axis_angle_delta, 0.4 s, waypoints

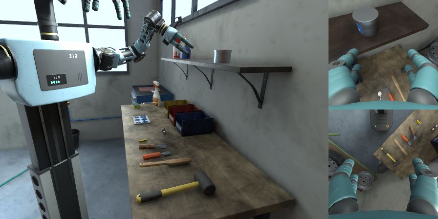R 347 33 675, 0 0 -100, 0 100 0, 112, tips 19 -66 131, 19 66 131, -19 66 131, -19 -66 131. L 452 425 574, 76 26 -59, 33 -94 1, 97, tips 18 56 131, 19 -57 132, -19 -57 131, -19 57 132. Camera 798 -401 556, -47 82 -31, 86 50 1

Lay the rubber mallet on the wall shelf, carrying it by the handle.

right position: 0.1 0.0 0.0
left position: 1.3 -6.4 -12.2; rotation: -0.46 0.85 0.24 15.3; gripper: 6.6; thumb: 0.0 -1.8 0.0; index: 0.0 1.6 0.0; middle: 0.0 1.7 0.0; ring: 0.0 -1.7 0.0
